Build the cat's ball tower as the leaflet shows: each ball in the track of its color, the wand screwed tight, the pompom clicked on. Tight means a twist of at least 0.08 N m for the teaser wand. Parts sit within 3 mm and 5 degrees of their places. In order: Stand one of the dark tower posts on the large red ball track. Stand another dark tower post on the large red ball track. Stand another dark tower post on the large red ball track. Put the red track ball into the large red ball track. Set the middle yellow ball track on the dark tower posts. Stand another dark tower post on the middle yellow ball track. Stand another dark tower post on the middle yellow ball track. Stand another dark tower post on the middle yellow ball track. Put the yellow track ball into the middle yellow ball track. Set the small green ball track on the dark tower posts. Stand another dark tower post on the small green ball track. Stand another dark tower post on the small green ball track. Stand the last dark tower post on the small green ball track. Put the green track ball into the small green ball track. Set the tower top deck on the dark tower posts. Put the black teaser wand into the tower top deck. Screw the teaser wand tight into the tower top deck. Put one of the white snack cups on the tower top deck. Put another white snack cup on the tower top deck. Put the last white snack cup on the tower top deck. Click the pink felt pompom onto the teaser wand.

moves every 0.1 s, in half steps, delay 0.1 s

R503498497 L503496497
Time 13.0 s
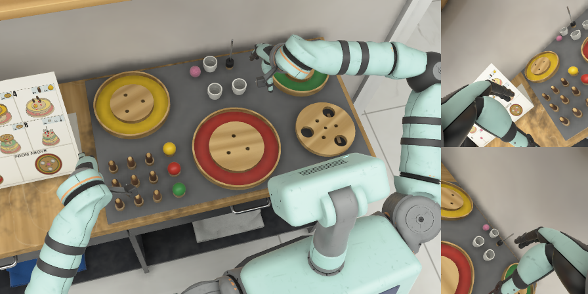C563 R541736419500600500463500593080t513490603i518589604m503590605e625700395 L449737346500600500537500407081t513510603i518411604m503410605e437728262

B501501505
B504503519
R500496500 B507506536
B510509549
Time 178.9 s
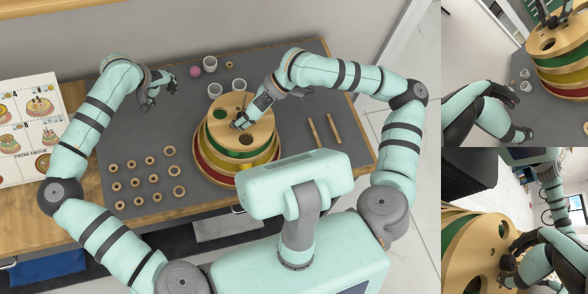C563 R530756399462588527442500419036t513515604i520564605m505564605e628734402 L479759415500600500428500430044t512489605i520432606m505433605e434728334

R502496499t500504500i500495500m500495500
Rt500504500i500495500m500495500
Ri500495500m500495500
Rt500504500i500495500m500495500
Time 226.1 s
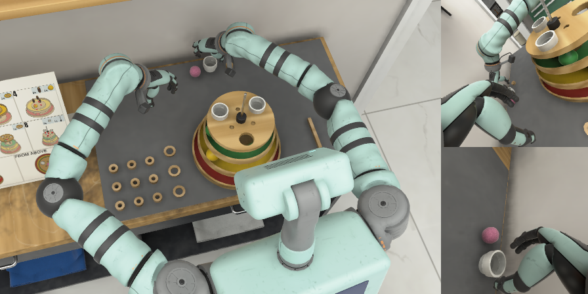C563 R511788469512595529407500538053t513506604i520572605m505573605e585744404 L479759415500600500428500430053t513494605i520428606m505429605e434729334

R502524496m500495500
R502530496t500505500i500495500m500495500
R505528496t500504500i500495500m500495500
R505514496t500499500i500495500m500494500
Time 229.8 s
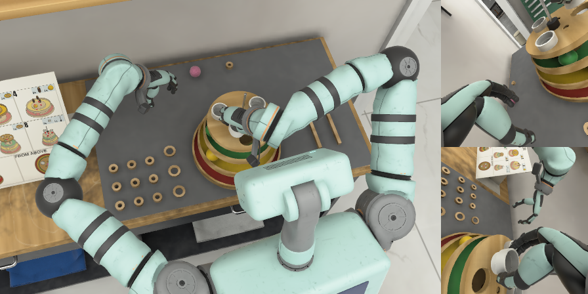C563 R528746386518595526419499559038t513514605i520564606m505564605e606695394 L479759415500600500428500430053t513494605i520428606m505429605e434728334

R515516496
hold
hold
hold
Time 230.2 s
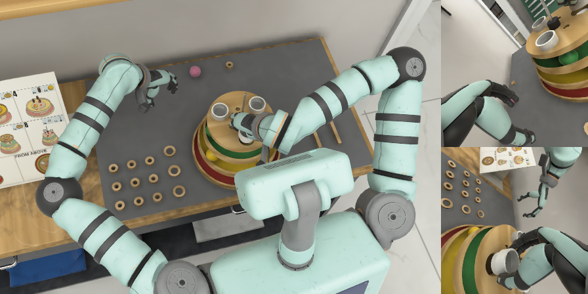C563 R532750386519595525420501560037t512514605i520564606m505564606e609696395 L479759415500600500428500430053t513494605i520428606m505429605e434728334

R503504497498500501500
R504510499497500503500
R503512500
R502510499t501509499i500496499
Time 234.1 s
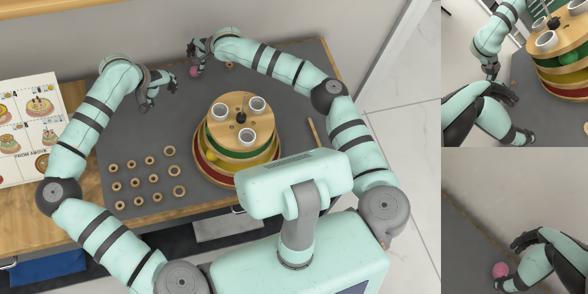C563 R500784461478597490464501593052t513507605i520571605m506572606e582738403 L479759415500600500428500430053t513494605i520428606m505429605e434727333

R504522507
hold
R503498497501500502500
hold
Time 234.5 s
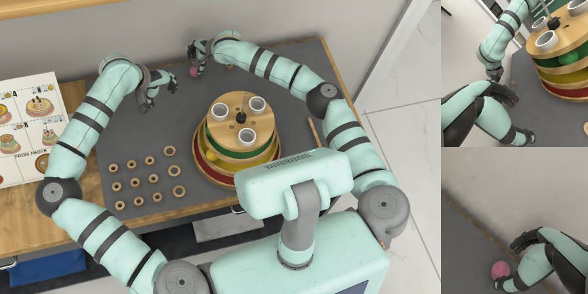C563 R500788463476597491466501594052t513507605i520571605m506572606e580741402 L479759415500600500428500430053t513494605i520428606m505429605e434727333

hold
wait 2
R503494495
R505494493
hold
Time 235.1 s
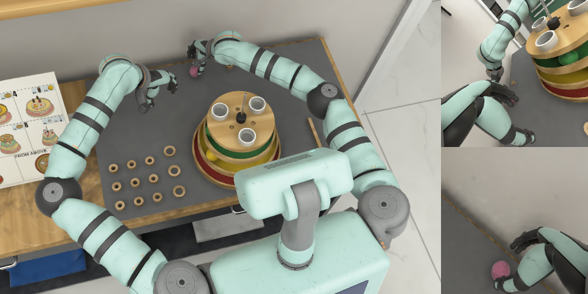C563 R500788463476597491466500594052t513507605i520571605m506572606e581742403 L479759415500600500428500430053t513494605i520428606m505429605e434727333

hold
hold
R502512496t500505500i500495500m500495500
R502526496
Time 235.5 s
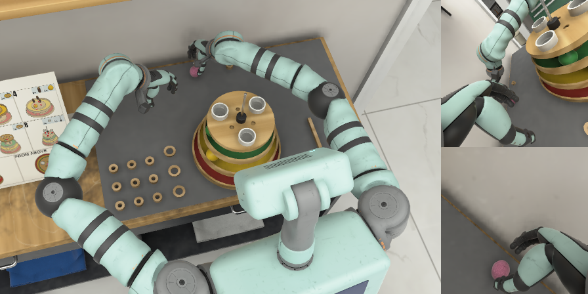C563 R500789463476597491466500594052t513507605i520571605m506572606e581741403 L479759415500600500428500430053t513494605i520428606m505429605e434727333

R503530497i500495500m500495500
R503526497t500504500i500495500m500494499
R505514496t500504500i500495500m500494499
R503502495t500504500i500495500m500494500
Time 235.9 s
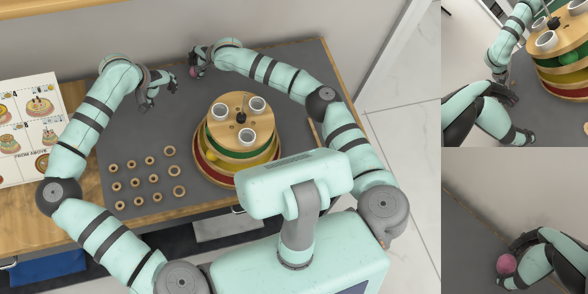C563 R500796463476597491466500594039t513512605i520564605m506565605e580745402 L479759415500600500428500430053t513494605i520428606m505429605e434727333

Rt500504500i500495500m500495500
Rt500505500i500495500m500495500
R503496497t500505500i500495500m500495500
Rt500505500i500495500m500495500
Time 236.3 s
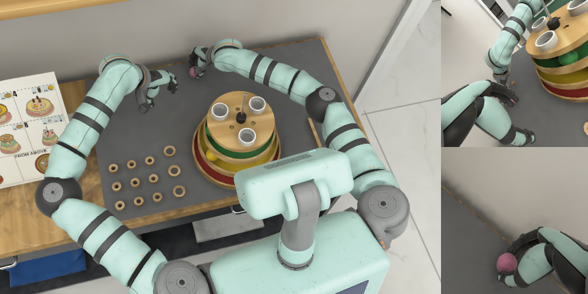C563 R500796463476597491466500594028t513517605i520558605m505558605e580746402 L479759415500600500428500430053t513494605i520428606m505429605e434727333

Rt500501500i500495500m500495500
Rt500508498i499497499m500497498
R502488496t501516496i498494498m500495497
R502476496t502523493i498492497m499492496
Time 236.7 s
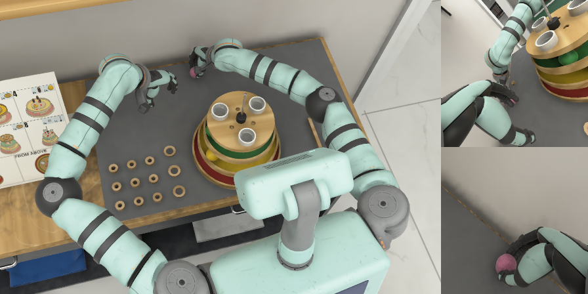C563 R500796463476597491466500594025t513518605i520556605m506556605e580746402 L479759415500600500428500430053t513494605i520428606m505429605e434727333

R504460492t502521494
R504448483t502521494i499490497m499490496
R502432472i499489497e515462505
R502422462e518454506
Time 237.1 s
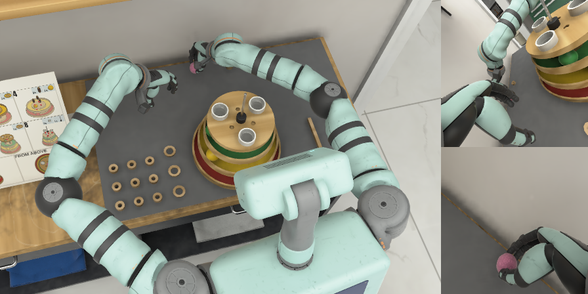C563 R500787461476597491466500594023t513520604i520557605m505556605e582742403 L479759415500600500428500430053t513494605i520428606m505429605e434727333

R501414455e518452503
R500406450
R501404449
R500404448
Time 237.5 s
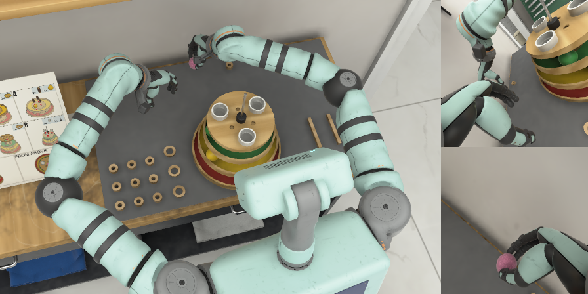C563 R500768451476597492466499594023t513520604i520556605m505556605e588730404 L479759415500600500428500430053t513494605i520428606m505429605e434727333

R500404448
R500404448
R500404448
R502404446
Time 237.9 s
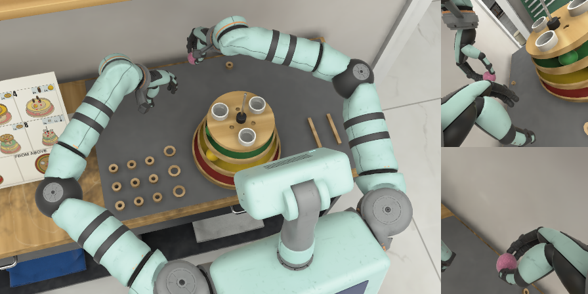C563 R500747440476597492466500594023t513520604i520556605m505556605e590718403 L479759415500600500428500430053t513494605i520428606m505429605e434727333

R504406446
R509408445
R519416439e513446478
R535428433
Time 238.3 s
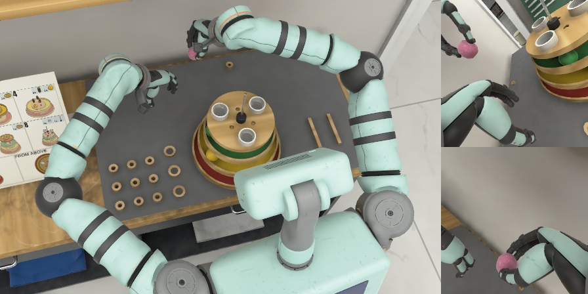C563 R501728428476597491466500594023t513520604i520556605m505556605e591707399 L479759415500600500428500430053t513494605i520428606m505429605e434727333

R554444431
R567462430
R576480432
R581492434
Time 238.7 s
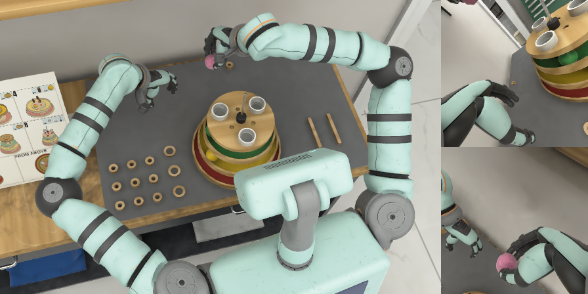C563 R513717413475597492466499594023t513520604i520556605m505556605e602697395 L479759415500600500428500430053t513494605i520428606m505429605e434728333

R574498442
R564502451t501520495
R546512464
R527518477
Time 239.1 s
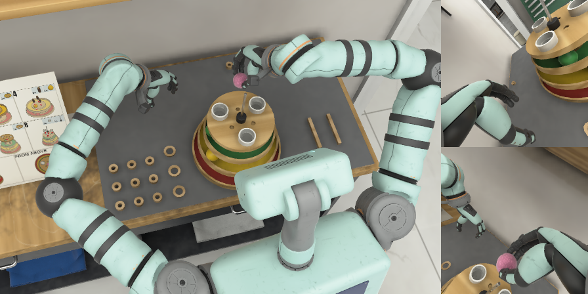C563 R528718401475597492466499594023t513520604i520556605m505556605e618694391 L479759415500600500428500430053t513494605i520428606m505429605e434728334

R514512488
R505504496
hold
hold
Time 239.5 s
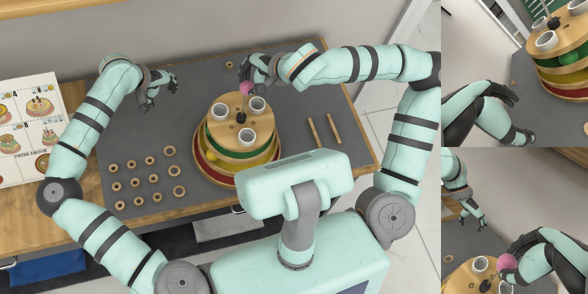C563 R530721400476597491466500594023t512520605i520556605m505556605e622694391 L479759415500600500428500430053t513494605i520428606m505429605e434728334

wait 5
R500502500
R500506500
R502508499
R502508499
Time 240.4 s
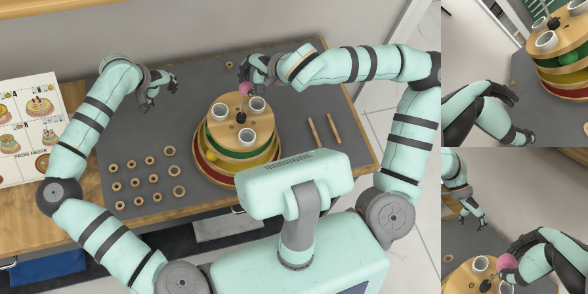C563 R530722400476597491466500594023t512520605i520556605m505556605e622695391 L479759415500600500428500430053t513494605i520428606m505429605e434728334

R500508497
R502508496
R503508497
R502510499
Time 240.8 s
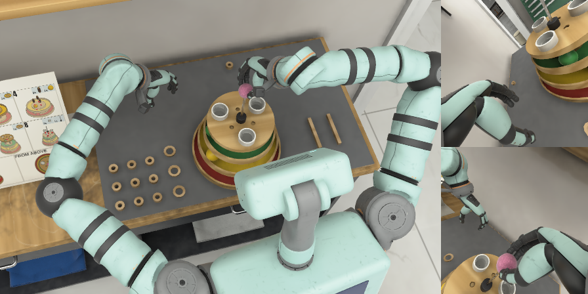C563 R530724400476597491466500594023t512520605i520556605m505556605e622696391 L479759415500600500428500430053t513494605i520428606m505429605e434728334

R500510497
R500510497
R502510499
R502514499
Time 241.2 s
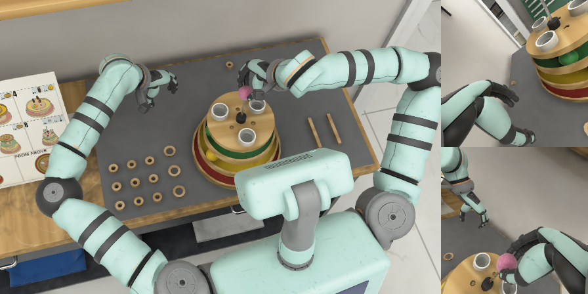C563 R530726400476597491466500594023t512520605i520556605m505556605e622697392 L479759415500600500428500430053t513494605i520428606m505429605e434728334

R500518500
R500520500
R500520500t502521493i498490497m500490497
hold
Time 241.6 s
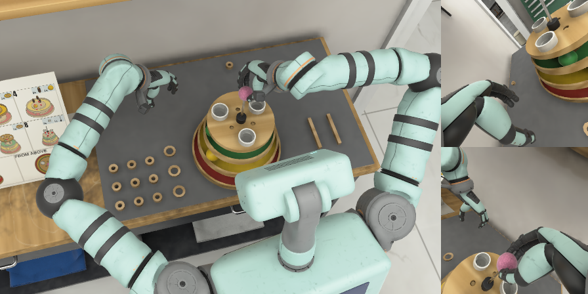C563 R530727400475597492466499594023t513520605i521556605m505556604e622697392 L479759415500600500428500430053t513494605i520428606m505429605e434728334

R499518498
hold
hold
R500512500
R500506500
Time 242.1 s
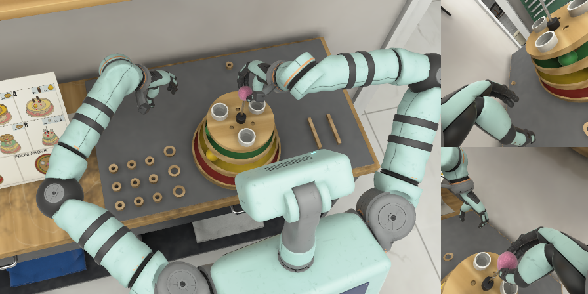C563 R530727400475596492466499594023t514521604i521557605m505557605e622698392 L479759415500600500428500430053t513494605i520428606m505429605e434728334

R500500497
R500496497
R500492497
R500488497
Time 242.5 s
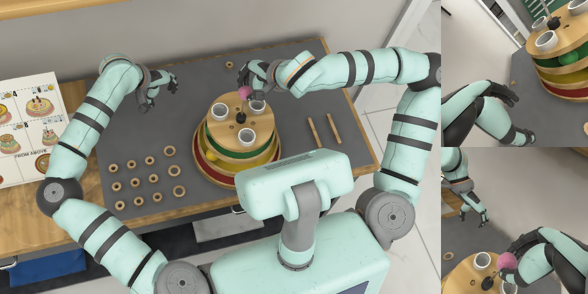C563 R530727400476597491466500594023t513521604i520557605m505557605e622697392 L479759415500600500428500430053t513494605i520428606m505429605e434728334

hold
R502492496
hold
hold
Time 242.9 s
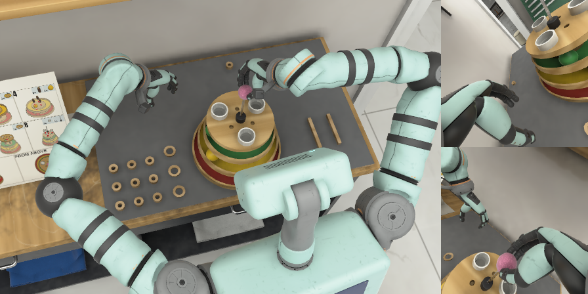C563 R530726400476597491466500594023t513521604i520557605m505557605e622696392 L479759415500600500428500430053t513494605i520428606m505429605e434728333

hold
hold
hold
R502500499
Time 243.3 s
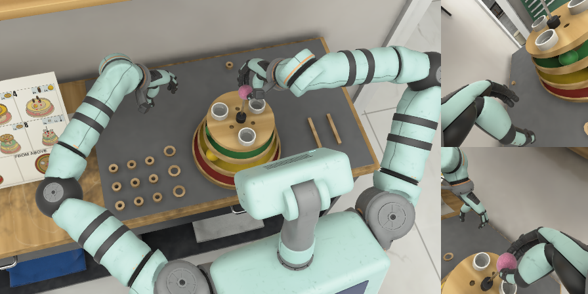C563 R530726400476597491466500594023t513521604i520557605m505556605e622696392 L479759415500600500428500430053t513494605i520428606m505429605e434728333

R502502499
R500500497
hold
hold
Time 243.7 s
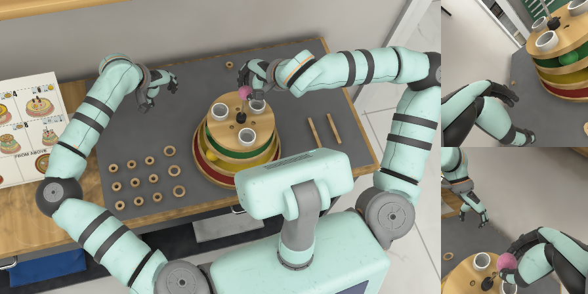C563 R530726400476597491466500594023t513521604i520557605m505556605e622697392 L479759415500600500428500430053t513494605i520428606m505429605e434728333

Rt502515496i499492498m500492497
R503494497t501505499i500497499m500497499
R503492497t500499500i500501500m500501500
R500490497t500499500i500501500m500502500
R500478497t500499500i500502500m500502500
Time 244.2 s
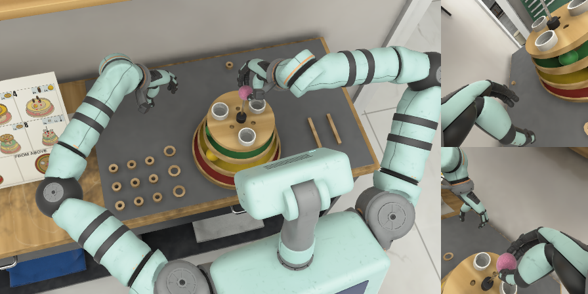C563 R530726400476597491466500594026t513519604i520558605m505557606e622697392 L479759415500600500428500430053t513494605i520428606m505429605e434728334

R503466500t500498500i500503500m500503500
R511464509500500497500t500495500i500506500m500506500
R521468519503500495500t500493500i500507500m500508500
R535480536504500492500
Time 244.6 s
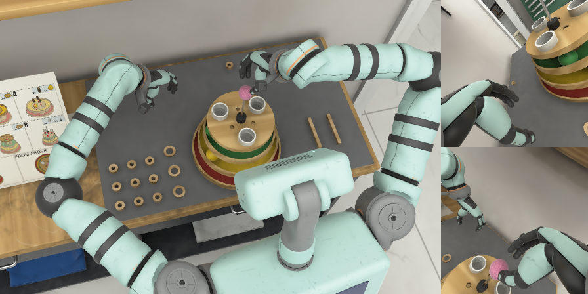C563 R532719401477597491466500594033t513516604i520562605m505562606e622695391 L479759415500600500428500430053t513494605i520428606m505429605e434728334

R548490551504500489500m501503500
R557496561505500488500
R560500565507502486500
R560500565505502485500
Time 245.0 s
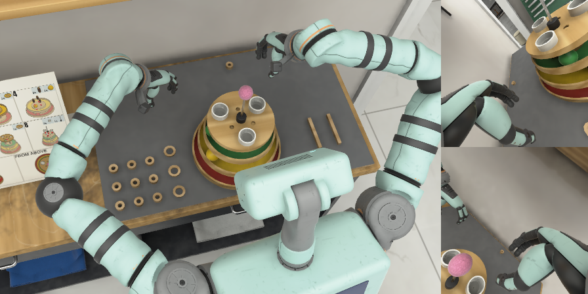C563 R543718414486599495466500594042t513512604i521566605m505566606e628697390 L479759415500600500428500430053t513494605i520428606m505429605e434728334

R557500561505500485500
R552500555505500488500
R546500548505500488500
R538498539505500490500
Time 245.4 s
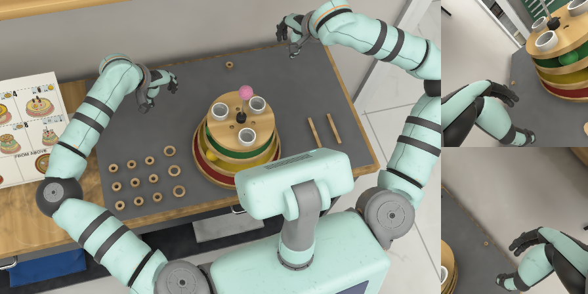C563 R555719428496600498466501594042t513512604i521566605m506566606e633700390 L479759415500600500428500430053t513494605i520428606m505429605e434728334

R529498528505500493500
R516498513
hold
hold
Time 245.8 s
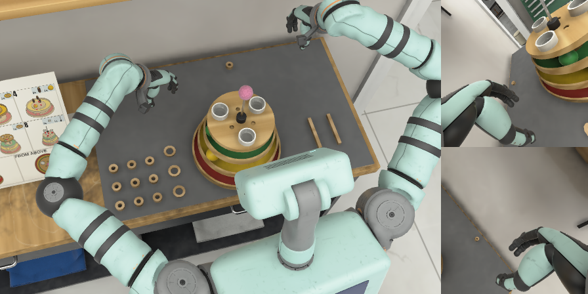C563 R561719433500600500466500594042t513512604i521566605m506566606e635702389 L479759415500600500428500430053t513494605i520428606m505429605e434728334

hold
hold
hold
hold
